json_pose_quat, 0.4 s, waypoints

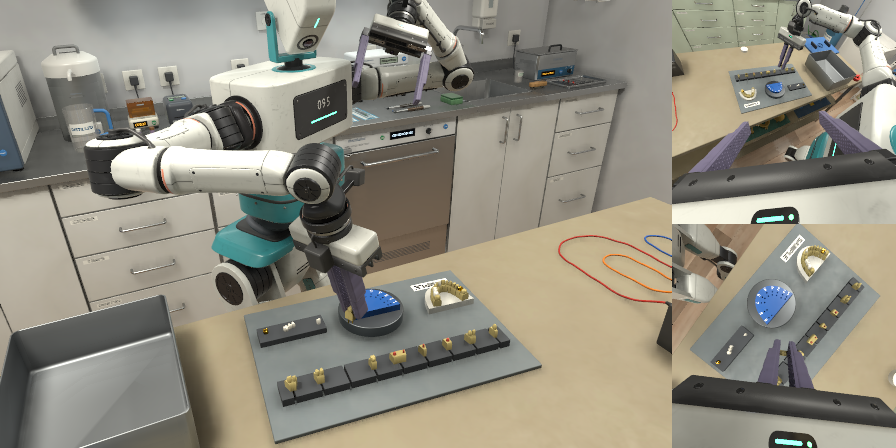R 460 -371 110, 4 27 -96, 99 -11 1, 14. L 280 57 347, 20 -71 -68, -79 -53 31, 128. Camera 812 -907 594, -51 72 -46, 83 56 -4
{"right": {"position": [0.460, -0.371, 0.110], "rotation": [0.090, -0.739, -0.660, -0.106], "gripper": 0.014}, "left": {"position": [0.280, 0.057, 0.347], "rotation": [0.305, 0.834, -0.379, 0.260], "gripper": 0.128}}

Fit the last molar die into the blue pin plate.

{"right": {"position": [0.442, -0.335, 0.113], "rotation": [0.120, -0.584, -0.799, -0.080], "gripper": 0.008}}
